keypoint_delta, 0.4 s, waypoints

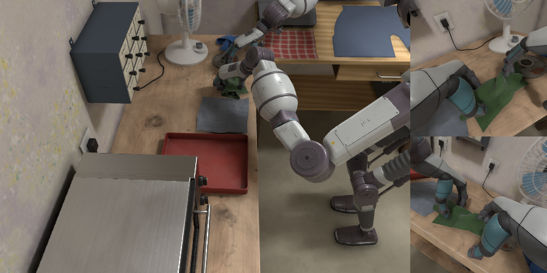R 123 990 1328, -11 97 -22, -99 -13 -7, 87, tips 21 4 154, 30 112 155, 6 113 154. L 69 1009 1213, 6 96 27, 98 -1 -18, 48, tips 22 -21 154, 30 -89 155, 6 -91 155. Base. Camera 1855, -3 74 67, 100 4 0

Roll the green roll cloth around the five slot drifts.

R483491495508497508517508499t500500500i500500500m500499500 L499503501489500502517501497t499492499i500505499m500504500 B500500500
